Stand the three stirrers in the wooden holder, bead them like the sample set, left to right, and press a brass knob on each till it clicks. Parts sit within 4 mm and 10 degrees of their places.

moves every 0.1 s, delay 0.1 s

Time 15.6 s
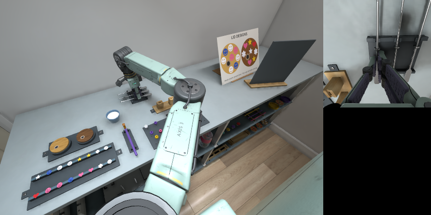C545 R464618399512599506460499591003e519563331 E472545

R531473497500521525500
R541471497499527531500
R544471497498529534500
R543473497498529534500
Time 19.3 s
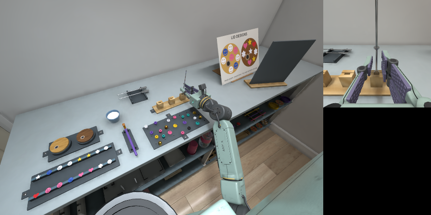C545 R530605396453515587588500548020e557633261 E472545

R506493484497497498500
R501488474492491494500
R489483467485482488500
R474482466481476483500
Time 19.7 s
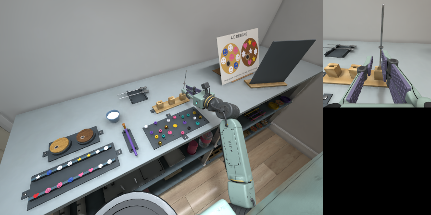C545 R530602388446525580583499556020e560629258 E472545

R461485470481475481500
R453492480483475480500
R449497491485475478500
R448502502488475475500
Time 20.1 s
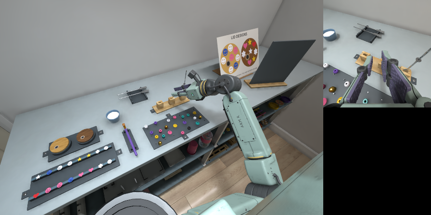C545 R513597378435560547557496582020e572604268 E472545

R452506513494476474500
R454508521497477474500
R456511526499479474500
R458511527499479475500
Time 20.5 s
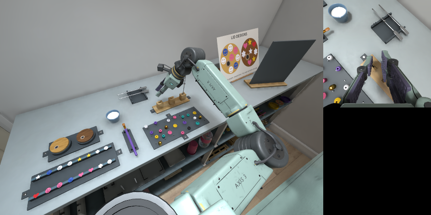C545 R493599384452586520522490597020e566581294 E472545

R460512528499480476500
R461512529500480476500
R460511529500480475500
R459512529500479475500
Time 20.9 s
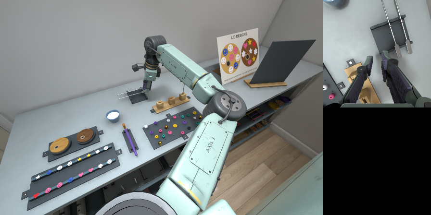C545 R475604396482598508486490599020e543566318 E472545

R461515528500479475500
R469517523501483479500
R480518515501490488500
R492515508501497495500
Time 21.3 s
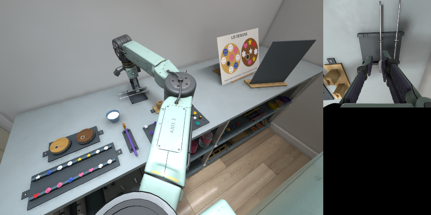C545 R460610406513599506459500591020e512559332 E472545

R499509503
R500503501
hold
hold
